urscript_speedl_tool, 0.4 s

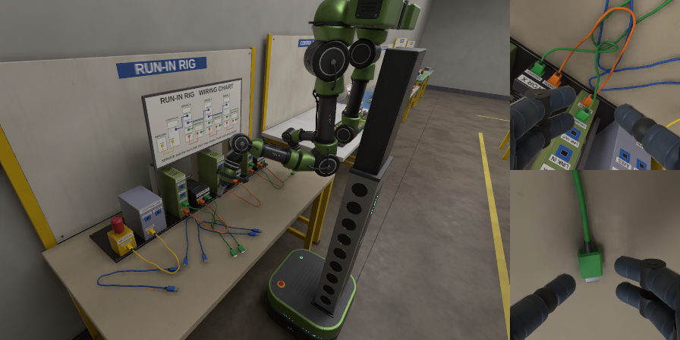R 290 794 1424, -3 98 17, -83 -12 55, 31, tips 0 -24 145, 12 24 147, -12 24 147. L -115 600 855, -29 91 30, -19 26 -95, 31, tips 0 24 145, 12 -23 147, -12 -23 146. Base. Camera 843, 2 50 87, 100 -5 0

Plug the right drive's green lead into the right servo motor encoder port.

speedl(in_tool([0.010, -0.003, 0.056, 0.17, 0.03, -0.02]), a=5) # right
rq_move(207) # right
set_thumb([0.000, 0.009, 0.000]) # right
set_index([0.000, -0.009, 0.000]) # right
set_middle([0.000, -0.011, 0.002]) # right
speedl(in_tool([-0.001, 0.000, 0.001, 0.00, 0.00, 0.00]), a=5) # left
rq_move(194) # left
set_thumb([0.000, 0.000, 0.000]) # left
set_index([0.000, 0.000, 0.000]) # left
set_middle([0.000, 0.000, 0.000]) # left
set_base([0.000, 0.000, 0.000])
